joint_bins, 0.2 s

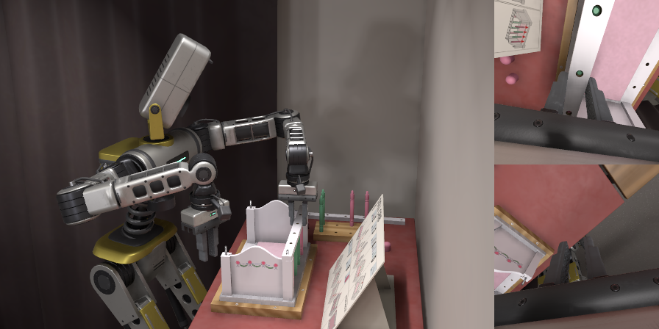R joints 119 68 -102 101 -76 102 -130, 411 -350 282, 0 1 -100, -28 -96 -1, 21. L joints 98 34 -97 100 96 -87 -10, 444 119 176, 1 0 -100, -97 -25 0, 25. Torso joints 369. Base. Camera 1107 -1484 951, -43 84 -32, 89 45 -3

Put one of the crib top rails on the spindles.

128 128 128 128 128 128 128 48 128 128 128 128 128 128 128 0 128 128 128 128
